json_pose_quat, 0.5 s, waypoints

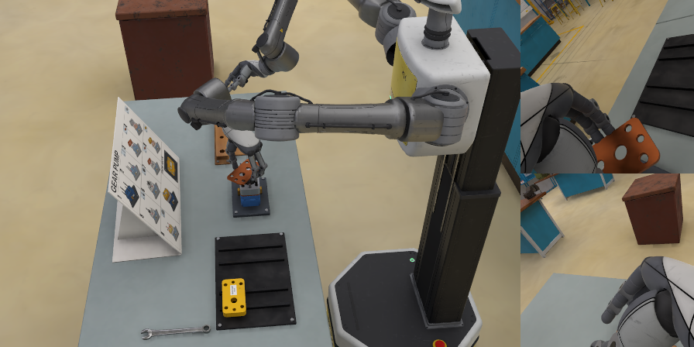R 599 -378 157, 75 28 -59, 20 -96 -21, 11, tips 15 31 134, 17 71 135, 7 47 80, -11 44 71. L 561 53 158, 2 1 -100, 79 -61 1, 53, tips 13 -16 134, 26 -86 136, 7 -86 135, -11 -46 60. Base. Camera 555 1336 1279, -2 -75 -66, -100 6 -3
{"right": {"position": [0.599, -0.378, 0.157], "rotation": [0.138, -0.891, -0.045, -0.431], "gripper": 0.011, "thumb": [0.015, 0.031, 0.134], "index": [0.017, 0.071, 0.135], "middle": [0.007, 0.047, 0.080], "ring": [-0.011, 0.044, 0.071]}, "left": {"position": [0.561, 0.053, 0.158], "rotation": [0.001, -0.898, -0.441, -0.010], "gripper": 0.053, "thumb": [0.013, -0.016, 0.134], "index": [0.026, -0.086, 0.136], "middle": [0.007, -0.086, 0.135], "ring": [-0.011, -0.046, 0.060]}, "base": [0.000, 0.000, 0.000]}

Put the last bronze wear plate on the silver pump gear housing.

{"right": {"position": [0.600, -0.377, 0.157], "index": [0.016, 0.070, 0.135]}, "left": {"position": [0.548, 0.006, 0.147], "rotation": [-0.003, -0.705, -0.710, -0.007], "gripper": 0.038, "thumb": [0.014, -0.031, 0.132], "index": [0.025, -0.079, 0.135], "middle": [0.006, -0.078, 0.133]}}
